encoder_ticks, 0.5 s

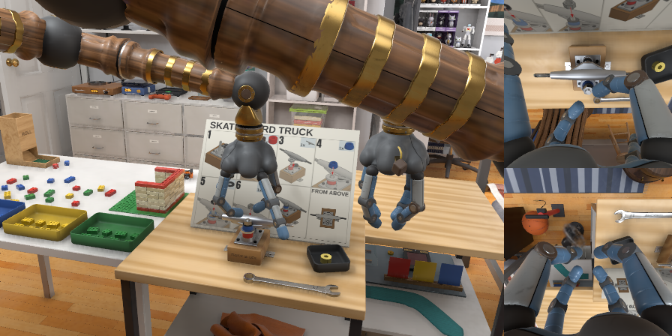R joints 84 69 -93 105 70 -92 -26, 568 -512 159, 0 0 -100, 68 73 0, 36, tips 0 -27 179, 28 0 179, 0 28 179, -28 0 178. L joints -6 78 -100 78 80 -79 -138, 587 -211 113, 0 0 -100, 72 -70 0, 27, tips 0 23 163, 144 0 160, 0 -23 163, -145 0 159. Torso joints 406. Base. Camera -274 -456 543, 91 25 -34, 27 -96 2
3006,2835,991,3245,2847,1000,1754,36,0,-27,179,28,0,179,0,28,179,-28,0,178,1984,2937,906,2934,2956,1150,475,27,0,23,163,144,0,160,0,-23,163,-145,0,159,406,0,0,2048

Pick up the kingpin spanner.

3001,2791,978,3307,2806,972,1966,36,0,-27,179,27,0,179,0,29,179,-28,0,179,2042,2976,925,3032,2974,1126,590,77,0,50,178,146,0,158,0,-51,178,-146,0,158,405,0,0,2048
